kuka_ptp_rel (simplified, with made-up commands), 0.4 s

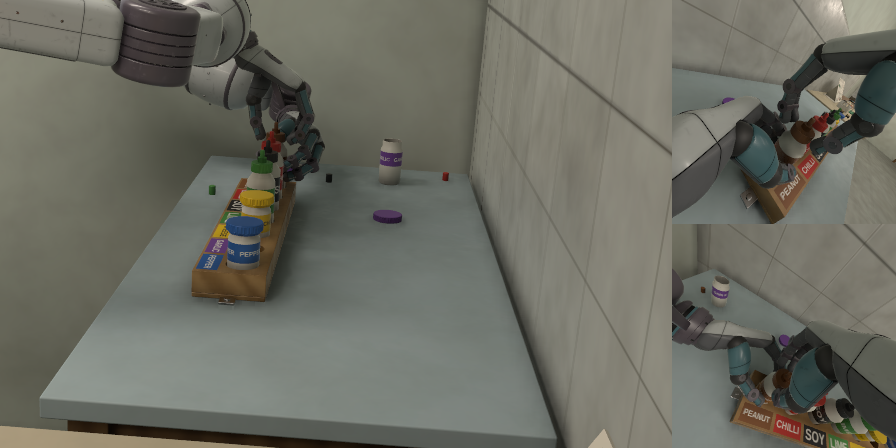R joints 106 -17 -90 83 44 -95 94, 579 431 148, -1 -1 -100, 100 7 -1, 42, tips 21 26 153, 34 89 154, 9 89 154. L joints 35 74 -26 88 147 -62 -25, 579 433 81, -32 -82 -47, -93 36 0, 41, tips 21 -27 153, 33 -88 154, 9 -90 155. Torso joints 455. Base. Camera 1040 -1432 554, -17 94 -29, 98 20 7

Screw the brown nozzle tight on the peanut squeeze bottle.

R: PTP_REL {A1 0.49, A2 8.03, A3 0.53, A4 4.01, A5 8.98, A6 25.36, A7 -38.44}
R: GRIP(42.0)
L: PTP_REL {A1 -0.11, A2 -0.14, A3 -0.07, A4 -0.26, A5 0.03, A6 -0.14, A7 -0.21}
L: GRIP(26.6)
SET_torso({t1 1.3})
